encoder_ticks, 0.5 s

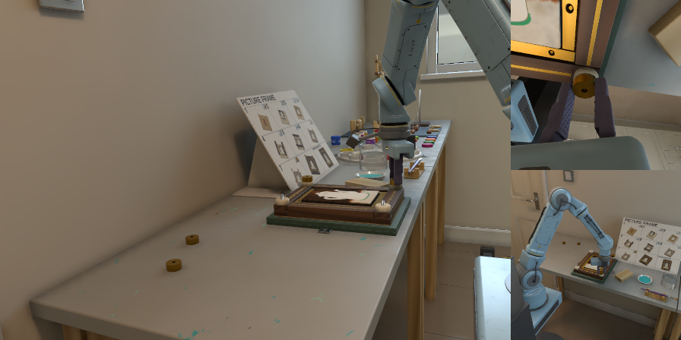R joints 26 26 -25 122 8 42 81, 347 -299 68, 0 0 -100, 40 -92 0, 25. Torso joints 397. Base. Camera 203 691 304, 44 -87 -20, -90 -43 -7
2347,2340,1763,3431,2133,2529,2974,25,397,0,0,2048

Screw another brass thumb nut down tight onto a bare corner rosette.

2196,2379,1550,3458,2289,2560,3546,0,396,0,0,2048
